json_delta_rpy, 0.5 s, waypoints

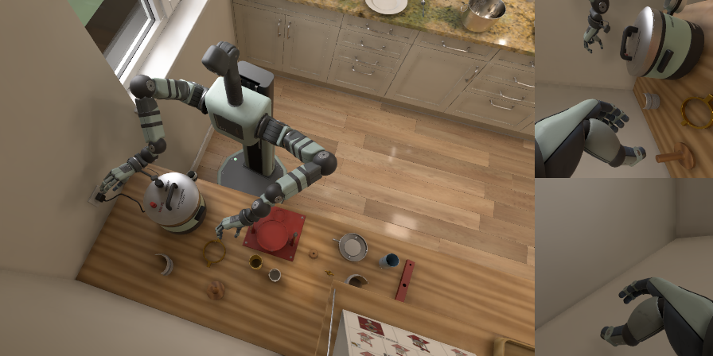R 624 -230 366, 86 -31 -41, 45 3 89, 50, tips 13 8 104, 20 71 105, 5 71 105, -8 34 56. L 546 247 285, 53 6 -84, -36 92 -16, 44, tips 13 -10 104, 18 -67 105, 3 -67 105, -10 -68 102. Base. Camera 709 510 1527, -33 -18 -93, -47 88 0

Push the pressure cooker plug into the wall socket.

{"right": {"position": {"x": 74.4, "y": 6.9, "z": -0.1}, "rotation": {"roll": 8.5, "pitch": 14.0, "yaw": -22.9}, "thumb": {"thumb_x": 0.7, "thumb_y": -0.5, "thumb_z": 0.0}, "index": {"index_x": 0.0, "index_y": 0.4, "index_z": 0.0}, "middle": {"middle_x": 0.0, "middle_y": 0.2, "middle_z": 0.0}, "ring": {"ring_x": 0.0, "ring_y": 0.0, "ring_z": 0.1}}, "left": {"position": {"x": 0.9, "y": 3.5, "z": -1.5}, "rotation": {"roll": -0.3, "pitch": 0.2, "yaw": 0.3}, "thumb": {"thumb_x": 0.2, "thumb_y": -0.3, "thumb_z": 0.0}, "index": {"index_x": 0.0, "index_y": -0.1, "index_z": 0.0}, "middle": {"middle_x": 0.0, "middle_y": -0.1, "middle_z": 0.0}, "ring": {"ring_x": 0.0, "ring_y": -0.2, "ring_z": 0.0}}, "base": {"forward": 0.0, "left": -0.3, "turn_left": -0.1}}
